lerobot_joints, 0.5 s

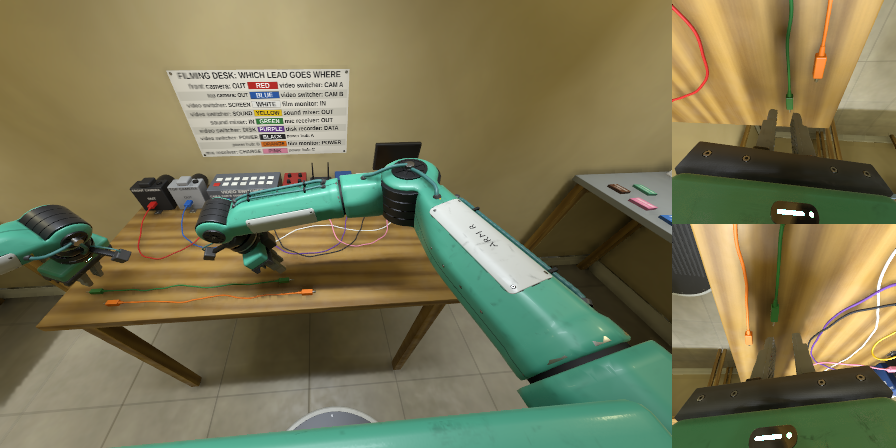R joints 91 -10 -101 80 84 -103 161, 512 123 70, 13 -41 -90, 95 32 0, 23. L joints 105 82 -117 107 -116 84 -74, 506 598 68, 10 41 -91, -98 22 -1, 19. Torso joints 586. Base. Head -4 43. Camera 137 -1 562, 73 -5 -68, -7 -100 0
{"right_j1.pos": 90.7, "right_j2.pos": -10.2, "right_j3.pos": -100.5, "right_j4.pos": 79.9, "right_j5.pos": 84.4, "right_j6.pos": -103.5, "right_j7.pos": 161.0, "right_grip.pos": 21, "left_j1.pos": 105.1, "left_j2.pos": 81.7, "left_j3.pos": -116.7, "left_j4.pos": 106.8, "left_j5.pos": -115.9, "left_j6.pos": 83.8, "left_j7.pos": -73.7, "left_grip.pos": 17, "t1.pos": 585.5, "forward.pos": 0.0, "left.pos": 0.0, "turn_left.pos": 0.0, "pan.pos": -4.0, "tilt.pos": 43.0}

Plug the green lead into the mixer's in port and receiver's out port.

{"right_j1.pos": 90.4, "right_j2.pos": -11.6, "right_j3.pos": -100.4, "right_j4.pos": 79.2, "right_j5.pos": 85.6, "right_j6.pos": -103.6, "right_j7.pos": 164.1, "right_grip.pos": 21, "left_j1.pos": 105.1, "left_j2.pos": 82.9, "left_j3.pos": -116.7, "left_j4.pos": 106.3, "left_j5.pos": -116.2, "left_j6.pos": 84.8, "left_j7.pos": -73.1, "left_grip.pos": 17, "t1.pos": 586.2, "forward.pos": -0.1, "left.pos": 0.0, "turn_left.pos": 0.0, "pan.pos": -4.0, "tilt.pos": 43.0}
